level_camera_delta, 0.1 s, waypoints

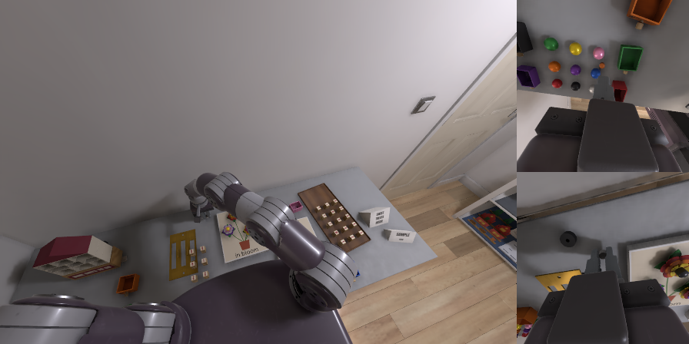R -253 835 425, 0 100 0, 96 0 27, 14. L -531 754 -12, 0 100 0, 96 0 29, 0. Base. Head -17 50. Camera 867, 0 76 64, 100 0 0

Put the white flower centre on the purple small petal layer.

R512456496500499500486 L499500500500499500501 B500501500 E501500
